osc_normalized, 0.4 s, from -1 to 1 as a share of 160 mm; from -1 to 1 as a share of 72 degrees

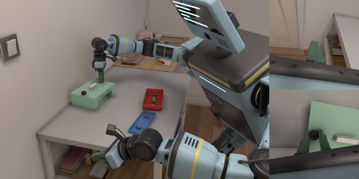R 490 -569 93, 0 0 -100, 43 90 0, 24. L 704 108 124, 58 -64 -51, -74 -67 0, 0. Base. Camera 847 778 683, -35 -83 -43, -92 39 0

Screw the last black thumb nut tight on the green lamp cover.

[0.001, 0.001, 0.001, 0.001, -0.001, -0.621, 1.00, 0.000, 0.000, 0.000, 0.000, 0.000, 0.000, 1.00, 0.000, 0.000, 0.000]
